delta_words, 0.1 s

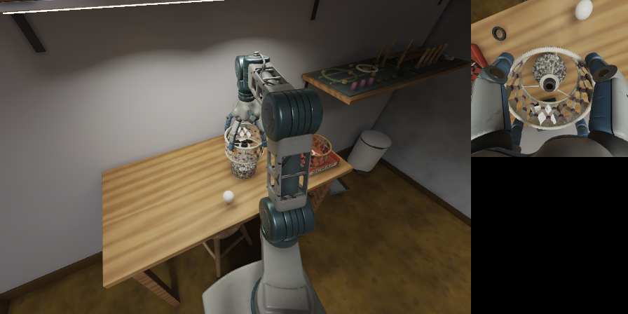R 39 485 614, 0 100 0, -81 0 59, 160, tips 0 -91 158, 91 0 157, 0 91 157, -91 0 157. Base. Head -18 45. Camera 698, 0 71 71, 100 0 0

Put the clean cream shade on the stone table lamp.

R down 2 close 12t500508503i485500504m500485504r515500504
